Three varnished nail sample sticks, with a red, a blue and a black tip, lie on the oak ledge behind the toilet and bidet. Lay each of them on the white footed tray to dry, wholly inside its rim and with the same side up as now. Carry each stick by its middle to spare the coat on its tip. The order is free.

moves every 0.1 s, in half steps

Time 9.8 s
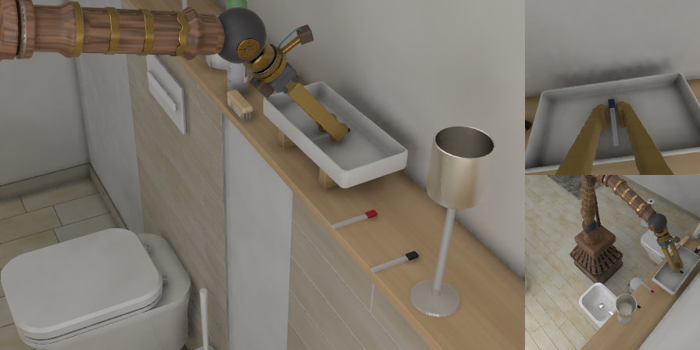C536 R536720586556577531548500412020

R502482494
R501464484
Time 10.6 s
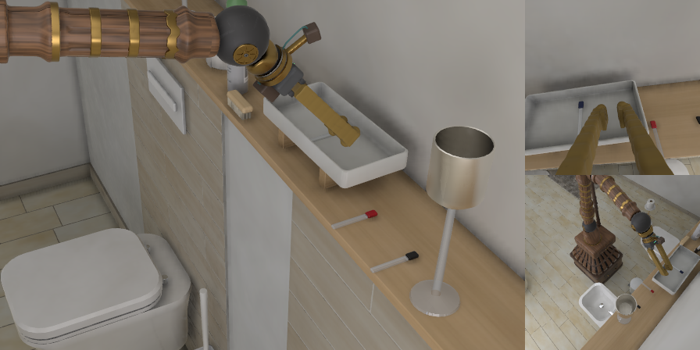C536 R539706559559574533548501412020

R506494389503502492500
R506500389502502494500
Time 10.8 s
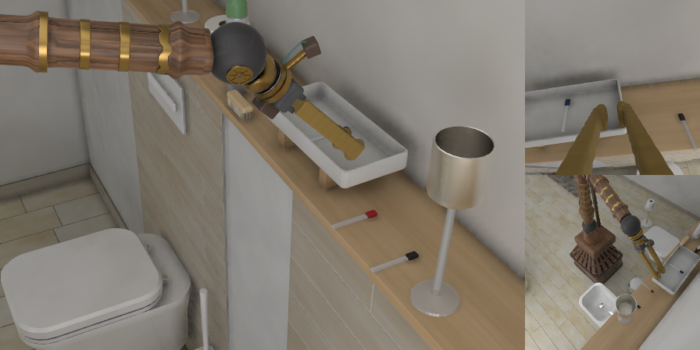C536 R539706550560572534548501412020

R505508391501502496500
R505524398501502496500
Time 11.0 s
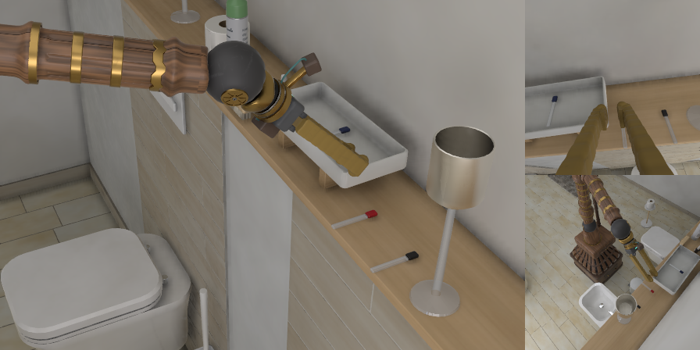C536 R540707536562570534548501412020

R507554428502502494500
R508580459502502494500
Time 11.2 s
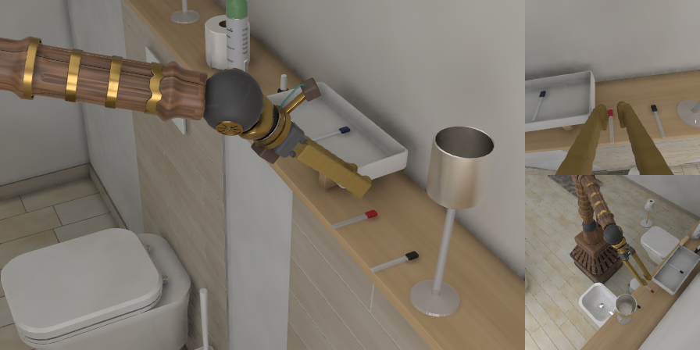C536 R541714529564568535548501412020

R507586493502502494500
R507576512502502494500
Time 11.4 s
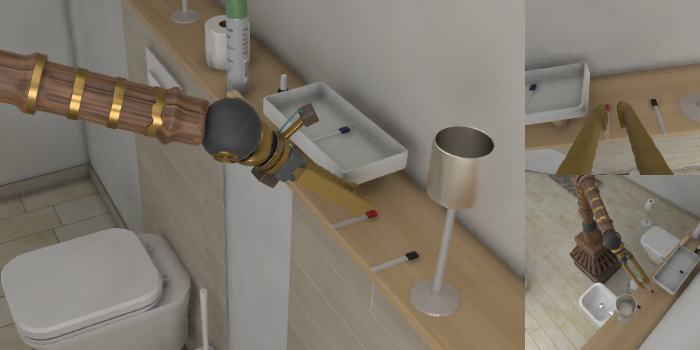C536 R541723529566566536547501412020

R507558519501502496500
R507538514501502496500
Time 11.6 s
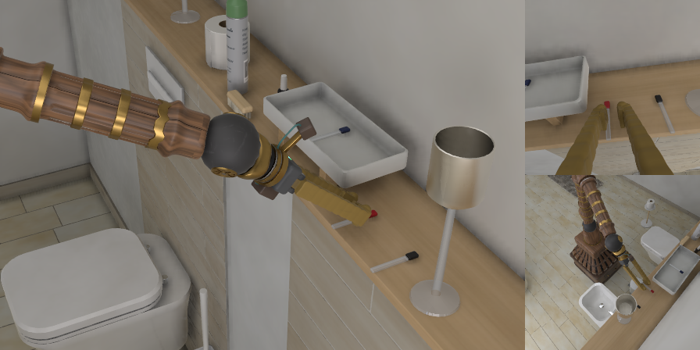C536 R542729531567565536547500412020

R504516508
R501504503
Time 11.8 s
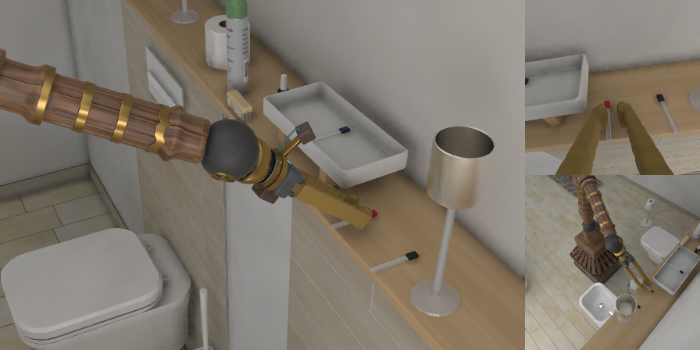C536 R543730531568564535546500411020

R499500502
hold
R501500503
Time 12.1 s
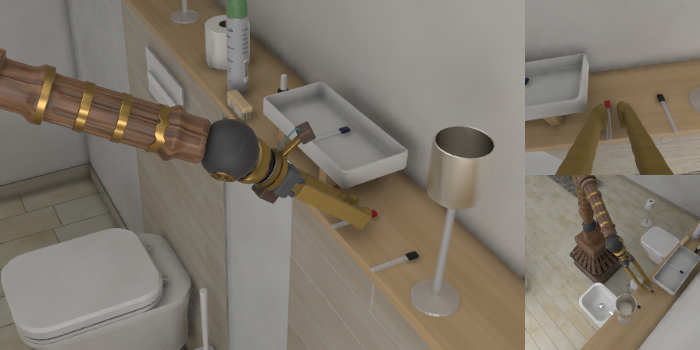C536 R543730531568565535546500411020

R502506508
R503512514
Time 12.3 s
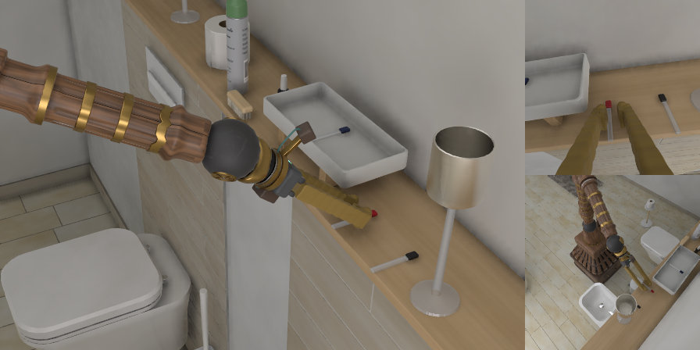C536 R543731532568565535546500411020

R503512514
R503510509
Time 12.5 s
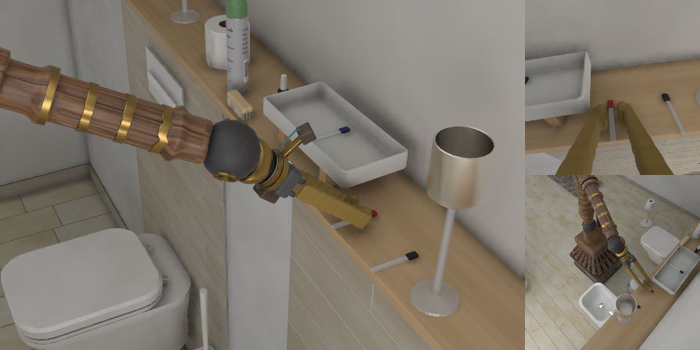C536 R543732534568565535546500411020

R504510505
R504512505
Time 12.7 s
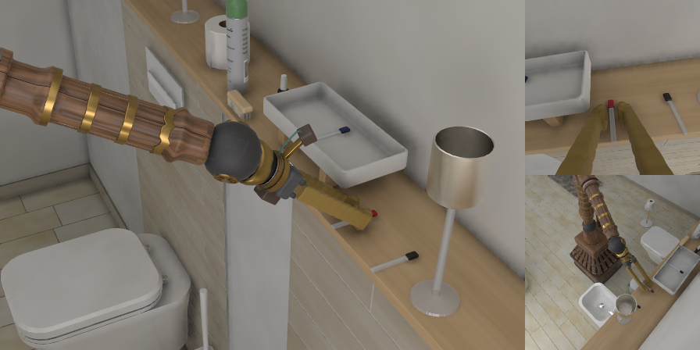C536 R544733534568565535546500411020

R502508504
hold
R502502501500500500489
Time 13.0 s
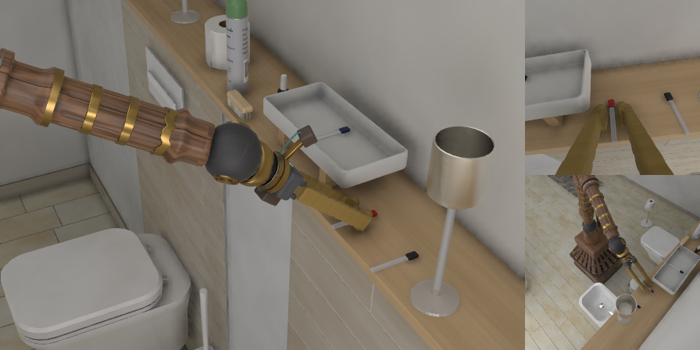C536 R544734535568565535546500411020

hold
hold
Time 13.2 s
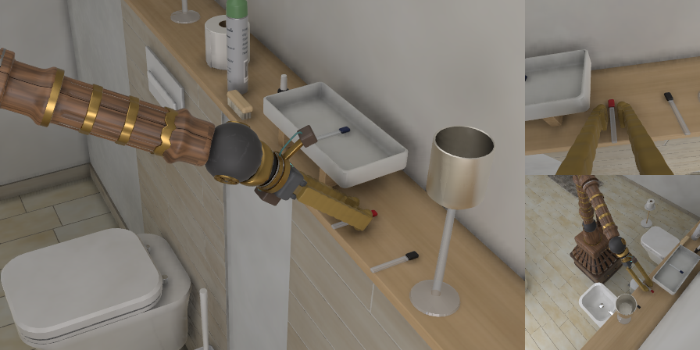C536 R544734535568565535546500411018

hold
hold
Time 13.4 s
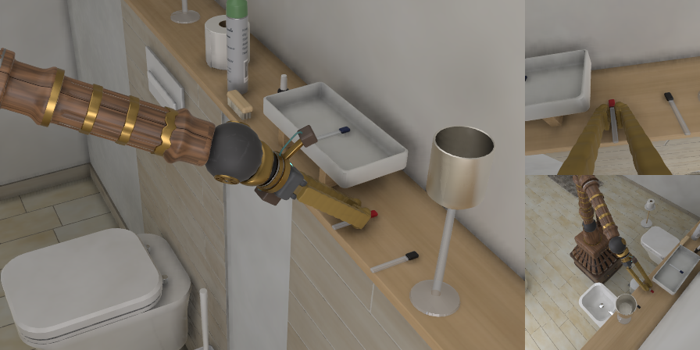C536 R544734535568565535546500411009

hold
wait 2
R502494497
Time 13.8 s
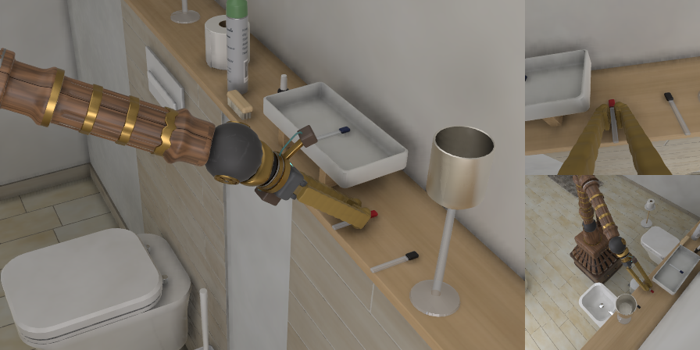C536 R544734535568565535546500411008

R504486493
R506476487
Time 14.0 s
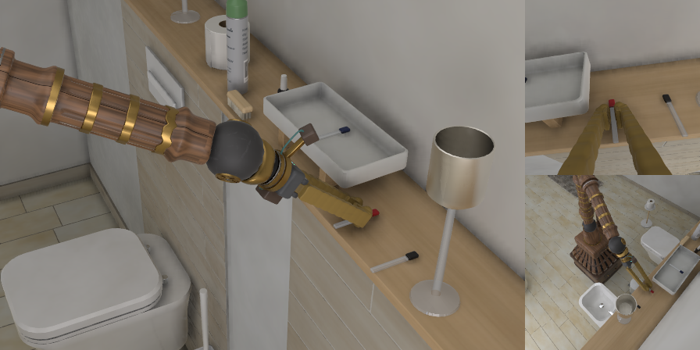C536 R544732534568565535546500411008

R508472484
R506480487
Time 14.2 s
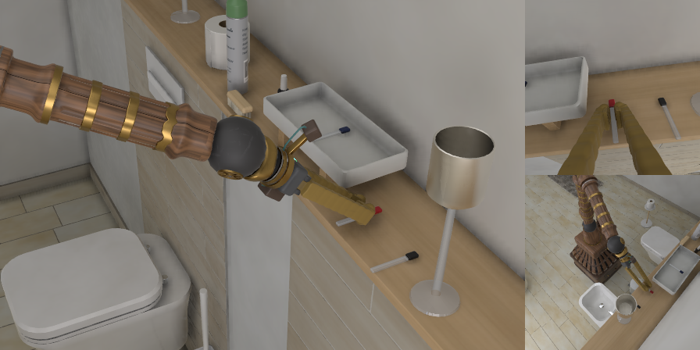C536 R545729532568565535546500411008

hold
hold
hold
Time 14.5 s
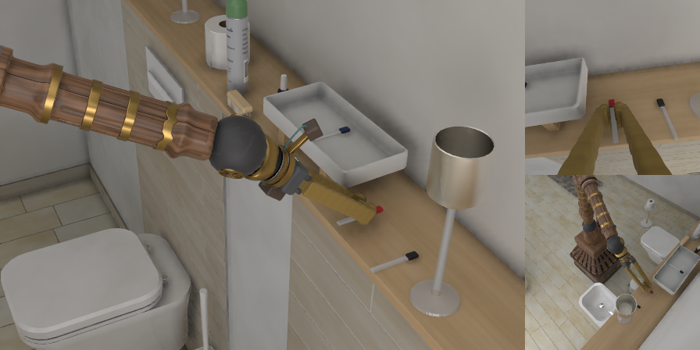C536 R545729532568565535546500411008

R500480500
R500458500
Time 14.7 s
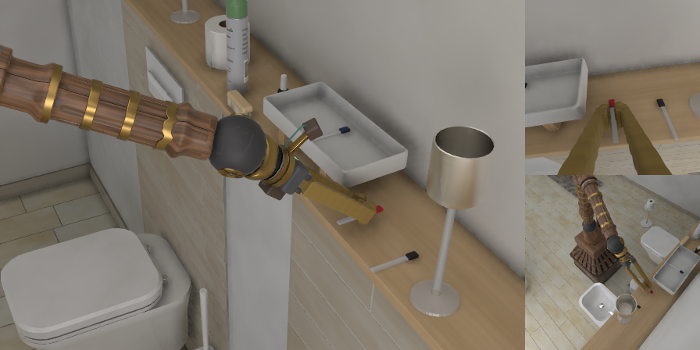C536 R545728532568565535546500411008

R499434502501498498500
R499422509
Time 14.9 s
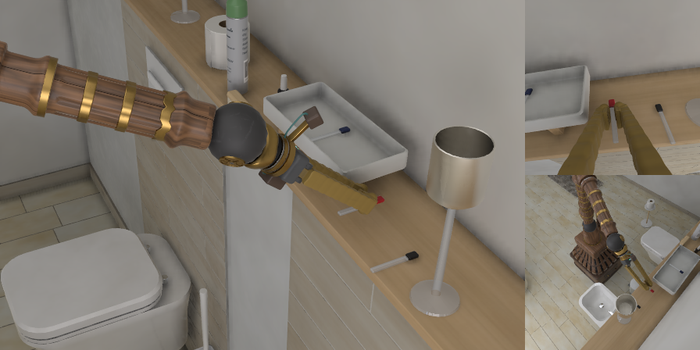C536 R545721532568564536547500412008

R495420533
R493432562
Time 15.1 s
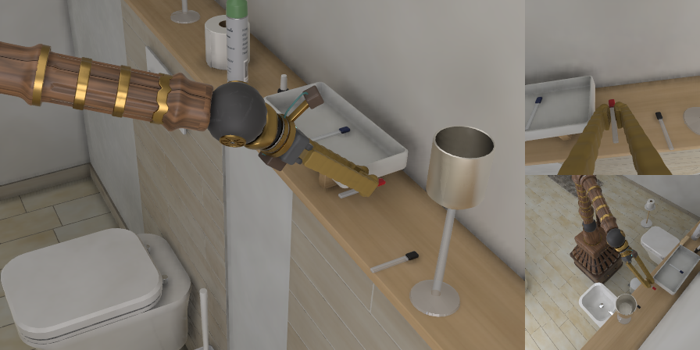C536 R545712535568564536547500412008

R490454584
R488476598500498500500
